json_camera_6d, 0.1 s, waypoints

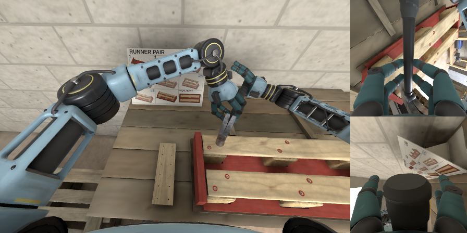R 241 -159 553, -84 -41 35, 1 64 77, 112, tips 19 -67 132, 19 68 131, -19 66 131, -19 -65 132. L 194 -3 436, 50 74 45, 68 0 -74, 13, tips 19 14 130, 19 -15 130, -19 -15 131, -19 14 130. Base. Head 0 50. Camera 517, 0 -63 -77
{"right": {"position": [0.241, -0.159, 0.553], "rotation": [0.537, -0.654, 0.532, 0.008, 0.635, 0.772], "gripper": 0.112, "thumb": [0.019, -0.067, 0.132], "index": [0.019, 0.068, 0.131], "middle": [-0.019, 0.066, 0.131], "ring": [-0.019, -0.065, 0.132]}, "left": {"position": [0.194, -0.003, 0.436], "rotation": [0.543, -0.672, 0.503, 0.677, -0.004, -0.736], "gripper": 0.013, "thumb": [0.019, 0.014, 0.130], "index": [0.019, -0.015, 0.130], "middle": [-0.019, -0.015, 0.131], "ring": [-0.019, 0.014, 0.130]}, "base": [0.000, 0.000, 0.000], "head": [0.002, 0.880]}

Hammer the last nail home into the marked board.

{"right": {"position": [0.241, -0.159, 0.554], "rotation": [0.531, -0.674, 0.513, 0.026, 0.619, 0.785], "gripper": 0.112, "thumb": [0.019, -0.067, 0.132], "index": [0.019, 0.067, 0.131], "middle": [-0.019, 0.067, 0.131], "ring": [-0.019, -0.066, 0.131]}, "left": {"position": [0.193, -0.005, 0.434], "rotation": [0.543, -0.669, 0.507, 0.678, -0.007, -0.735], "gripper": 0.000, "thumb": [0.019, -0.010, 0.117], "index": [0.019, 0.020, 0.108], "middle": [-0.019, 0.023, 0.106], "ring": [-0.019, -0.021, 0.108]}, "base": [0.000, 0.000, 0.000], "head": [0.000, 0.881]}
